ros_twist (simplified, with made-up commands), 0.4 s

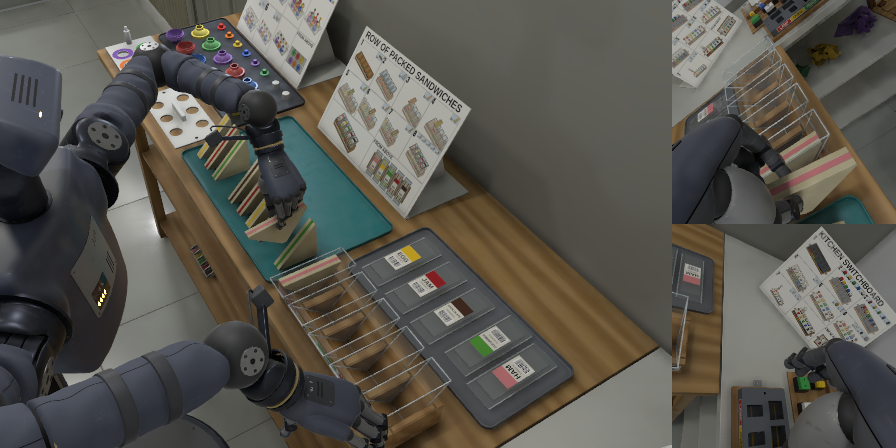R 492 -274 303, 0 0 -100, 100 0 0, 96, tips 15 -12 123, 21 106 124, 4 106 125, -13 107 122, -28 104 102. L 383 251 173, -5 -3 -100, -50 87 0, 6, tips 15 -33 124, 15 -63 125, 7 -45 63, -10 -42 57, -22 -41 51. Base. Camera 491 -704 1111, 1 71 -71, 100 -1 0

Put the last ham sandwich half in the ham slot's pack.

right_twist: {linear: {x: 0.000, y: 0.000, z: 0.000}, angular: {x: 0.00, y: 0.00, z: 0.00}}
right_gripper: {position: 0.096}
right_thumb: {thumb_x: 0.000, thumb_y: 0.000, thumb_z: 0.000}
right_index: {index_x: 0.000, index_y: 0.000, index_z: 0.000}
right_middle: {middle_x: 0.000, middle_y: 0.000, middle_z: 0.000}
right_ring: {ring_x: 0.000, ring_y: 0.000, ring_z: 0.000}
right_little: {little_x: 0.000, little_y: 0.000, little_z: 0.000}
left_twist: {linear: {x: 0.128, y: -0.186, z: 0.027}, angular: {x: -0.22, y: 0.36, z: 0.01}}
left_gripper: {position: 0.000}
left_thumb: {thumb_x: 0.000, thumb_y: 0.000, thumb_z: 0.000}
left_index: {index_x: 0.000, index_y: 0.000, index_z: 0.000}
left_middle: {middle_x: 0.000, middle_y: 0.000, middle_z: 0.000}
left_ring: {ring_x: 0.000, ring_y: 0.000, ring_z: 0.000}
left_little: {little_x: 0.000, little_y: 0.000, little_z: 0.000}
cmd_vel: {linear: {x: 0.000, y: 0.000}, angular: {z: 0.000}}
